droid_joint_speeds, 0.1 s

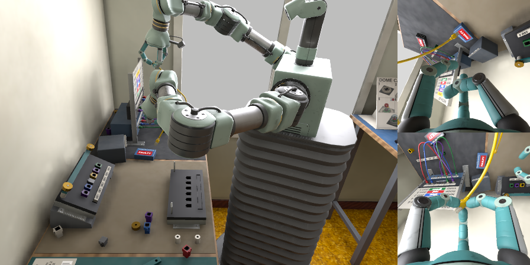R joints 121 -10 -101 49 148 -115 19, 574 80 396, 25 -7 -97, 24 97 0, 13, tips 0 -16 132, 12 7 132, -13 6 132. L joints 99 65 -93 122 104 -67 -7, 504 234 235, 45 -39 -80, 2 90 -43, 31, tips 0 -28 102, 18 -11 146, -18 -10 147. Torso joints 413. Base. Camera 28 1026 697, 30 -83 -48, -93 -36 5

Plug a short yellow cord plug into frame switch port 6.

[0.00, 0.01, 0.00, 0.00, 0.00, 0.00, -0.01, 1.00, 0.000, 0.000, 0.000, 0.000, 0.000, 0.000, 0.000, 0.000, 0.000, 0.00, -0.01, 0.00, 0.00, 0.00, 0.00, 0.01, 0.78, 0.000, 0.000, 0.000, 0.000, 0.000, 0.000, 0.000, 0.000, 0.000, 0.000, 0.037, -0.034, -0.37]
